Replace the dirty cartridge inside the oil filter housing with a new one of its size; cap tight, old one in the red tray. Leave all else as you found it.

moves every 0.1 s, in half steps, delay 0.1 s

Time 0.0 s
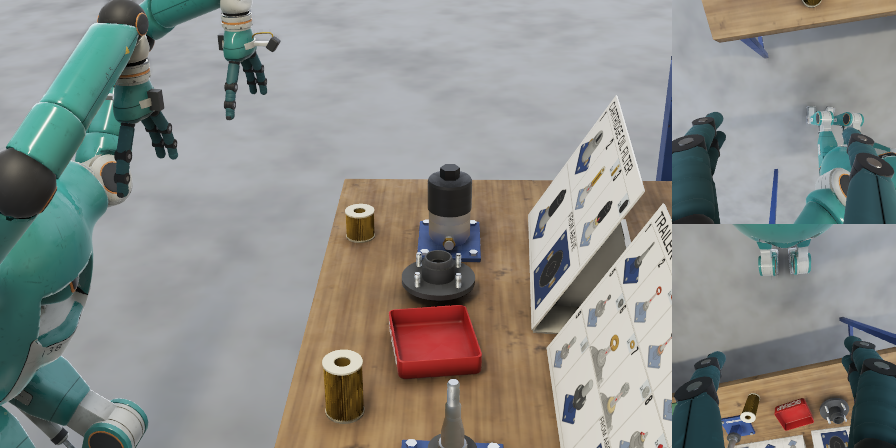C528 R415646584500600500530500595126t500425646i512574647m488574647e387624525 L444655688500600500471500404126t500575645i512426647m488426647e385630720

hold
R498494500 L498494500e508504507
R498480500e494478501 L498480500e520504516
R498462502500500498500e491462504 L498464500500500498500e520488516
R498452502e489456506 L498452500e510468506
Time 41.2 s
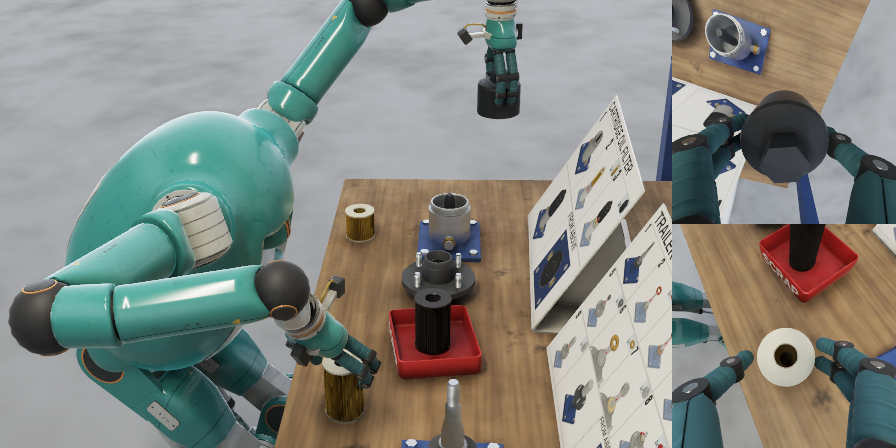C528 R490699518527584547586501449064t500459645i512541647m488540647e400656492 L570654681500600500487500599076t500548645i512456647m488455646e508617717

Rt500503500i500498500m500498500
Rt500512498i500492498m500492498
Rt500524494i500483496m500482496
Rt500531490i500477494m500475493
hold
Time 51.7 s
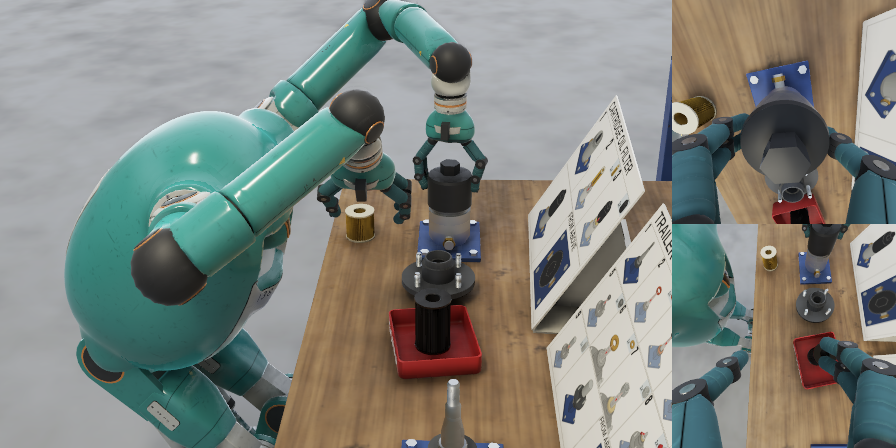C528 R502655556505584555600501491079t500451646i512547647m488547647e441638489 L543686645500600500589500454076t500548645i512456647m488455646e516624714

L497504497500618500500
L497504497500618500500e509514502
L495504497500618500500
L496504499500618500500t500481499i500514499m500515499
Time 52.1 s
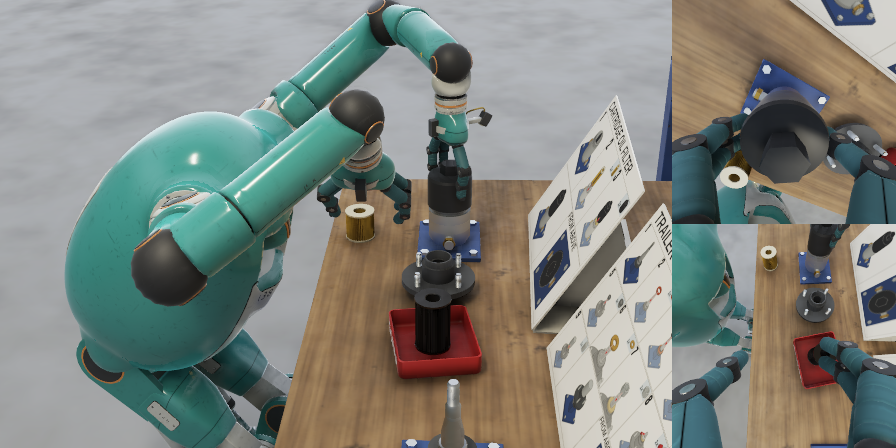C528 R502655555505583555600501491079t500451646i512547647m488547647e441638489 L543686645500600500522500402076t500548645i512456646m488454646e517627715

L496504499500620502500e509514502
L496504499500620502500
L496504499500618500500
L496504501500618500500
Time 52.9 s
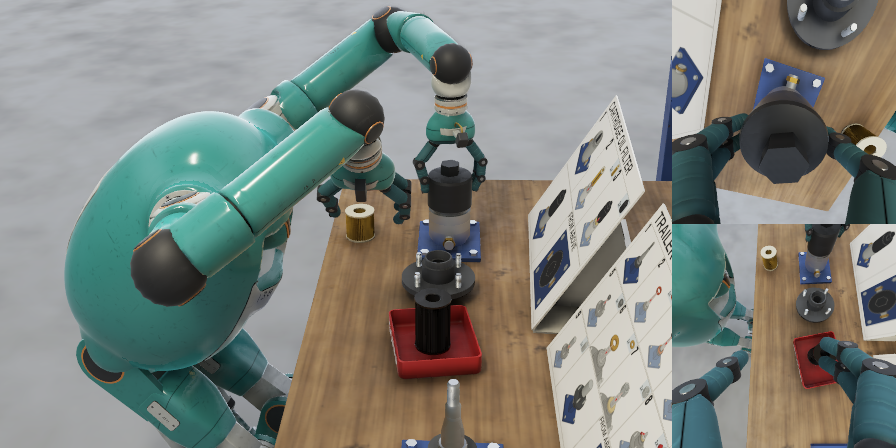C528 R502655555505583555600501491079t500451646i512547647m488547647e441638489 L543686644500600500400500498076t500547645i512455646m488454646e520631715

L498504502502618500500
L498504502502614500500t500486499i500512499m500513499
L498504502500598500500t500495500i500504500m500504500e506514501
L500504502500570502500t500501500i500499500m500499500
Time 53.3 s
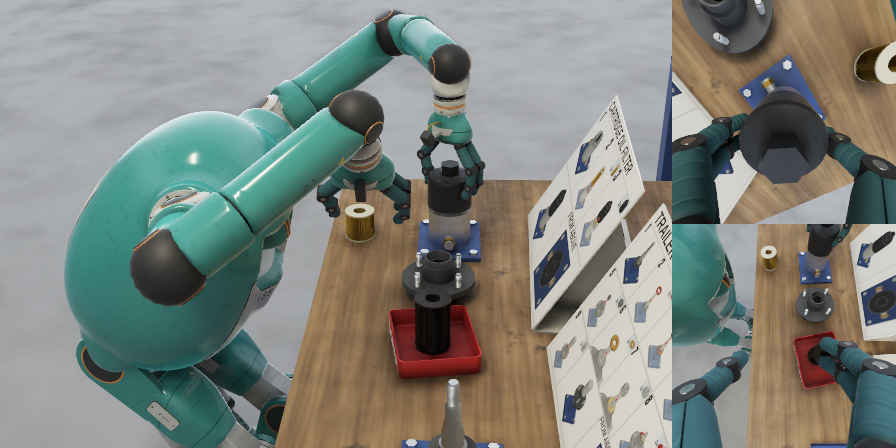C528 R502655555505583555600501491079t500451646i512547647m488547647e441638489 L542686644501600500433500574076t500548645i512455647m488454646e521633716

L500504502500514500500t500502500i500498500m500498500
L500502502502460500500t500503500i500497500m500497500
L500502502500418500500t500504500i500496500m500496500
L500500500500396500500t500505500i500493500m500495500e496492499
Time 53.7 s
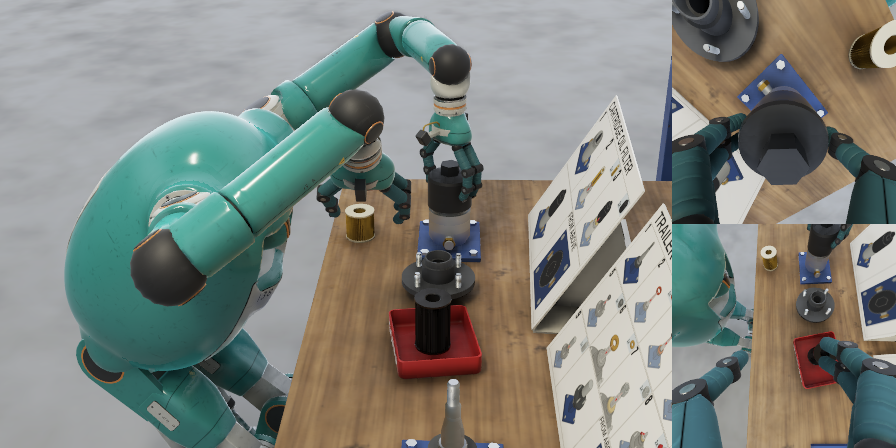C528 R502655555505583555600501491079t500451646i512547647m488547647e441638489 L542686644500600500430500572082t500550645i512452646m488451646e521634716

L500500500500388500500t500503500i500495500
L500500500500386500500m500498500
L500498500500386500500e496492501
L500500500500386500500
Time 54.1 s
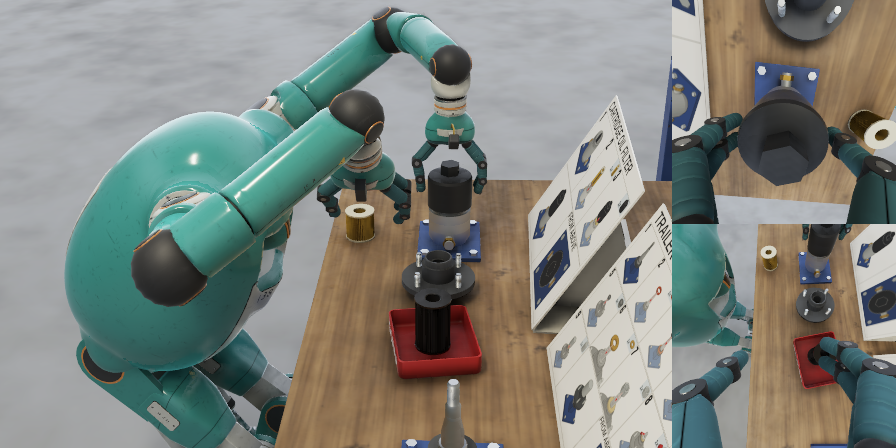C528 R502655555505583555600501491079t500451646i512547647m488547647e441638489 L542687644500600500400500506090t500554645i512447647m488447646e520632715

L500502500500386500500
L498500498500386500500e494490499
L500498500500386498500
L500500500500386498500
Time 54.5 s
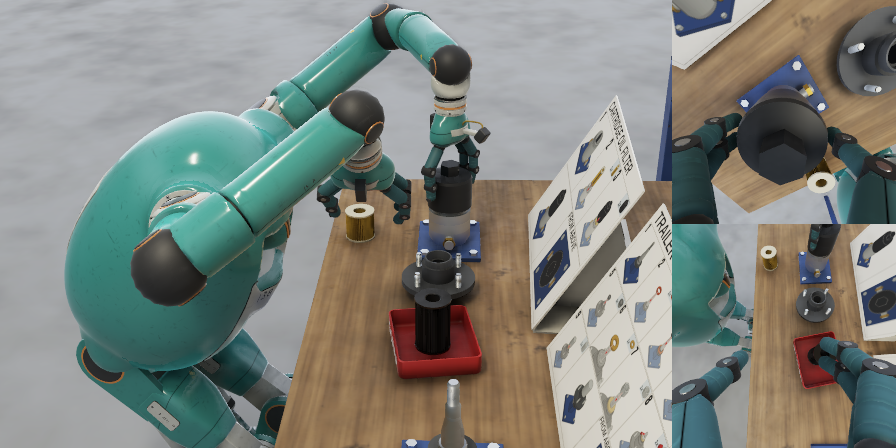C528 R502655555505583555600501491079t500451646i512547647m488547647e441638489 L542687644500600500439500421090t500554645i512447647m488447646e519630715

L500500500500386500500e496490499
L500500500500386500500
L500500500500386500500
L500500500500386500500e493490497
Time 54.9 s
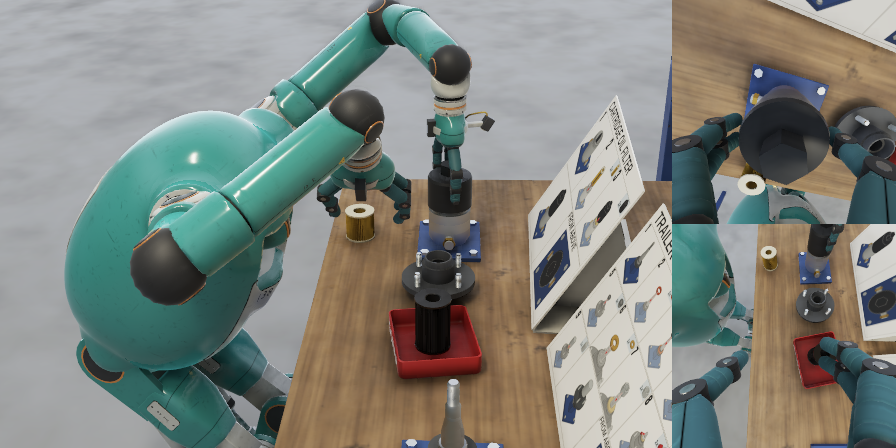C528 R502655555505583555600501491079t500451646i512547647m488547647e441638489 L542687644500600501521501402090t500554645i512447647m488447646e517627715

L500500500500386500500
L500500500500386500500
L500500500500386500500e493490497
L500500500500386500500
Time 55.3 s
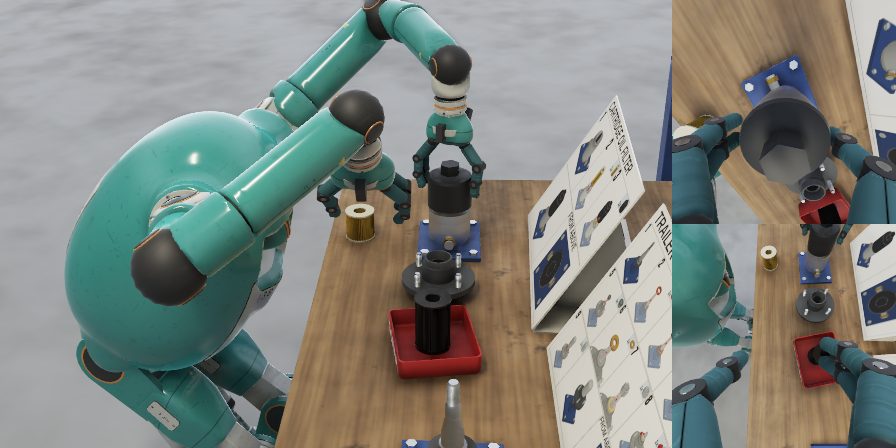C528 R502655555505583555600501491079t500451646i512547647m488547647e441638489 L542686644500600501588500452090t500554645i512447647m488447646e515624714

L500500500500386500500
L500500500500386498500e491486496
L500500500500386500500
L500500500500384500500
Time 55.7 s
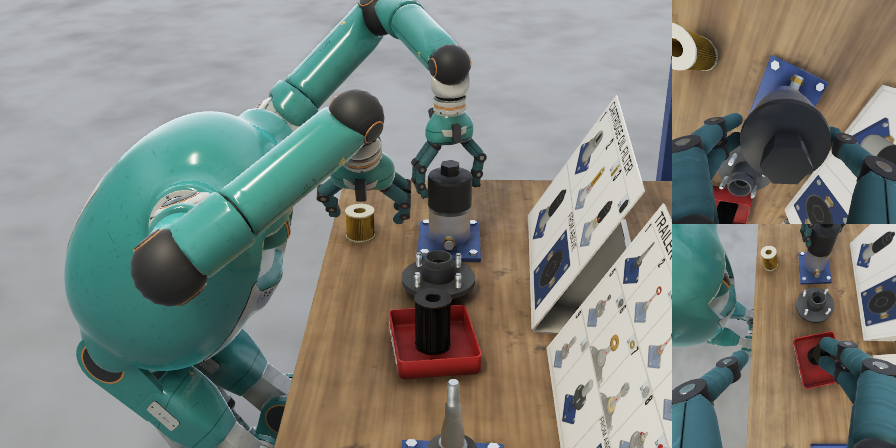C528 R502655555505583555600501491079t500451646i512547647m488547647e441638489 L542687644500600500593500536090t500554645i512447647m488447646e514621713

L500500500500386500500e490484494
L500500500500390500500
L500500500500404500500
L500500500500422500500t500494500i500504500m500505500e491490496
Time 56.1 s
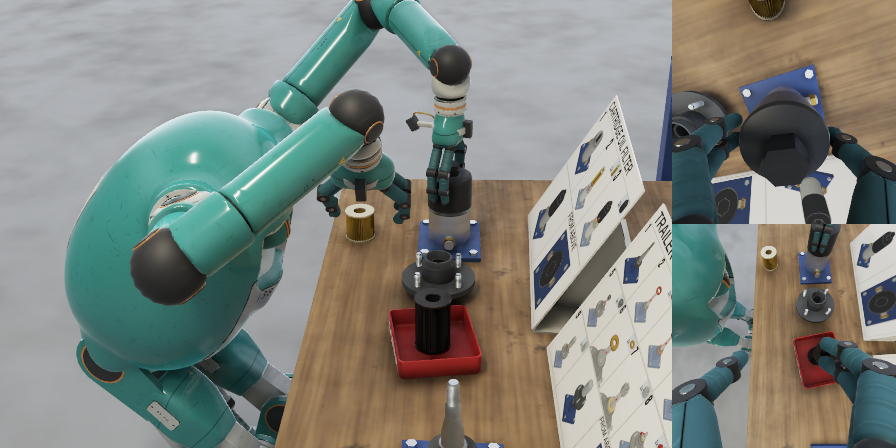C528 R502655555505583555600501491079t500451646i512547647m488547647e441638489 L542687644500600500535500594090t500554645i512447647m488447646e511618711

L500500500500448500500i500505500m500506500
L500500500500470500500i500505500m500506500
L500500500500486500500i500505500m500506500
Lt500503500i500505500m500505500
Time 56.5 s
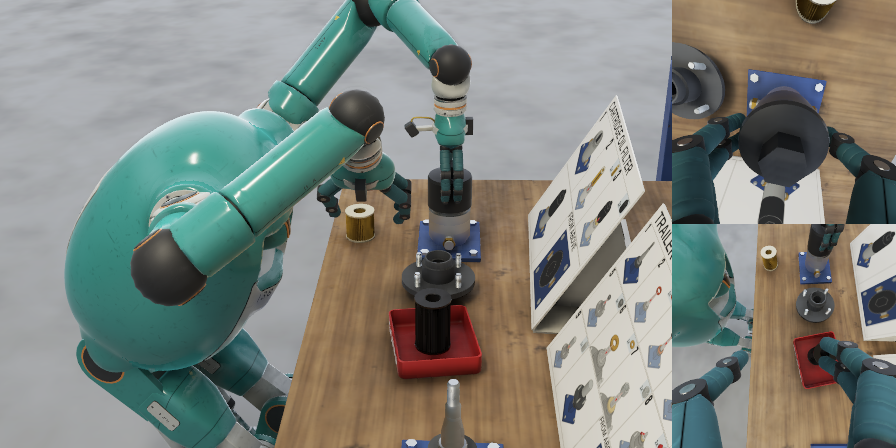C528 R502655555505583555600501491079t500451646i512547647m488547647e441638489 L542687644500600500501500600081t500549645i512451646m488452646e510616710

Li500501500m500501500
Lt500490500i500508500m500509500
L500500502500506500500t500476498i500518499m500518499
L500500502500528500500t500467495i500525497m500526497
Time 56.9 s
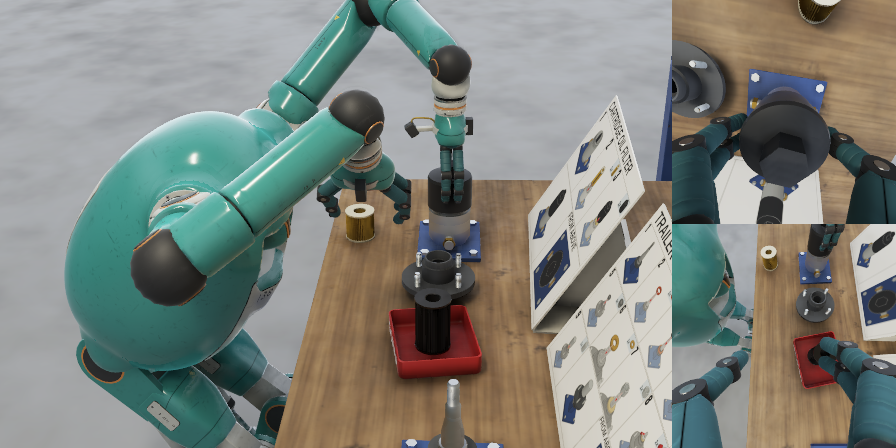C528 R502655555505583555600501491079t500451646i512547647m488547647e441638489 L542687644500600500501500600078t500549646i512454647m488454646e510616710

L500500500500556500500t500470495
L500500500500586500500t500470495i500525497m500527497e512518510
L500500500500606498500t500472496i500523497m500524497
L500500500500614500500t500475497i500521498m500522498
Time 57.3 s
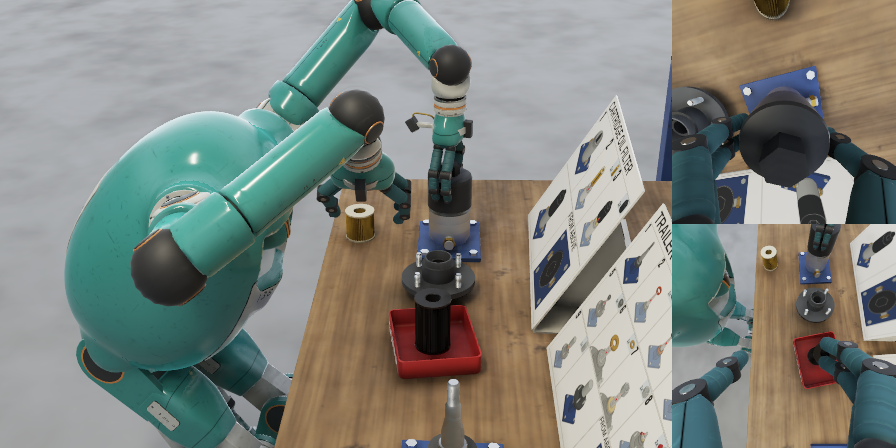C528 R502655555505583555600501491079t500451646i512547647m488547647e441638489 L542687644500600500549500587075t500548645i512455647m488455646e511618712

L500500498500616500500t500477497i500519498m500520498
L500500498500616500500t500478497i500518498m500519498e514520507
L498500498500616500500t500479498i500517498m500518498
L498500498500616500500t500479498i500516498m500517498
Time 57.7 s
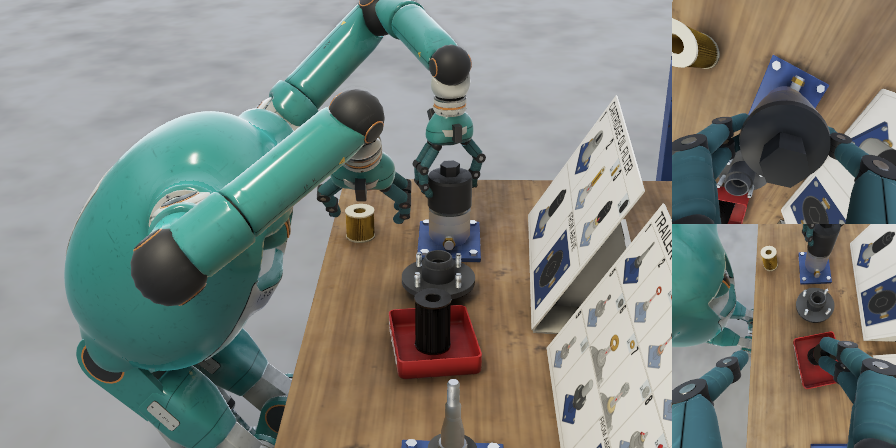C528 R502655556505583555600501491079t500451646i512547647m488547647e441638489 L542687645500600500598500518076t500548645i512456647m488455646e514622713

L497500497500618498500t500480499i500515499m500516499
L497500497500618498500i500514499e511516504
L497500497500616500500t500481499m500515499
L497500497500616500500
